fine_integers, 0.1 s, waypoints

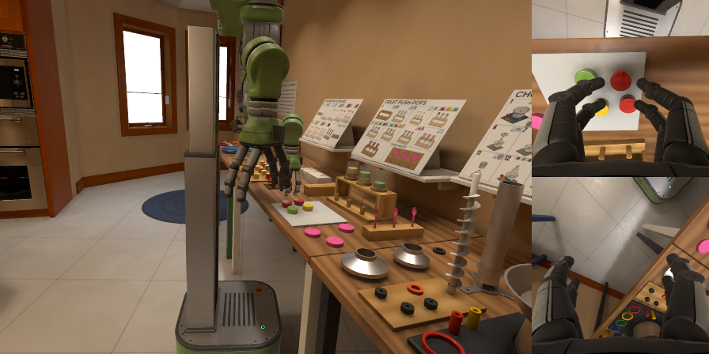R 66 -603 238, 0 0 -100, 71 70 0, 126, tips 18 -74 147, 18 74 147, -18 74 147, -18 -74 147. L 221 -87 78, 1 0 -100, -17 98 0, 44, tips 19 30 147, 18 -30 147, -18 -30 146, -18 30 146. Base. Camera 18 -1222 415, 9 97 -24, 100 -8 5
6642,-60297,23766,12140,28956,33,12610,1847,-7384,14667,1842,7369,14672,-1842,7369,14671,-1842,-7367,14673,22113,-8720,7847,-2739,31242,-3,4402,1866,3012,14651,1842,-2990,14656,-1842,-2999,14638,-1842,3007,14618,0,0,0

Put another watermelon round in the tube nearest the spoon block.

6717,-60286,23768,12038,28993,12,12610,1847,-7381,14669,1842,7362,14674,-1842,7362,14674,-1842,-7362,14675,21878,-8754,7008,-2894,31271,-63,4395,1866,3043,14649,1842,-2994,14647,-1842,-3015,14636,-1842,3022,14616,47,9,-9
